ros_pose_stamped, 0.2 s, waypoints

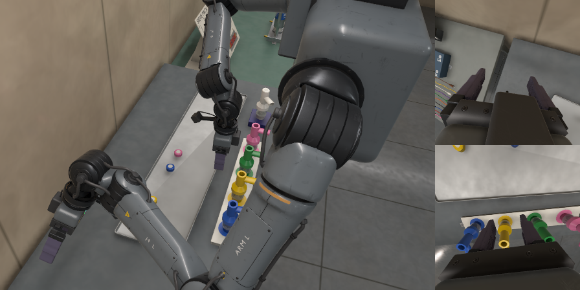R 230 -136 159, 0 0 -100, 8 -100 0, 53. L 502 298 221, 33 35 -88, 16 -94 -31, 94. Base. Camera 100 701 1010, 12 -72 -68, -96 -25 9
right_pose: {position: {x: 0.2295, y: -0.1361, z: 0.1588}, orientation: {x: 0.999, y: 0.041, z: -0.001, w: 0.000}}
right_gripper: {position: 0.0526}
left_pose: {position: {x: 0.5020, y: 0.2980, z: 0.2213}, orientation: {x: -0.968, y: -0.051, z: -0.180, w: 0.169}}
left_gripper: {position: 0.0940}
base: {forward: 0.0000, left: 0.0000, turn_left: 0.000}

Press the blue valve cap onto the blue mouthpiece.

right_pose: {position: {x: 0.3461, y: -0.1618, z: 0.0871}, orientation: {x: 1.000, y: 0.001, z: 0.000, w: -0.001}}
left_pose: {position: {x: 0.5017, y: 0.2977, z: 0.2210}, orientation: {x: -0.968, y: -0.051, z: -0.180, w: 0.170}}
base: {forward: -0.0004, left: 0.0004, turn_left: 0.000}
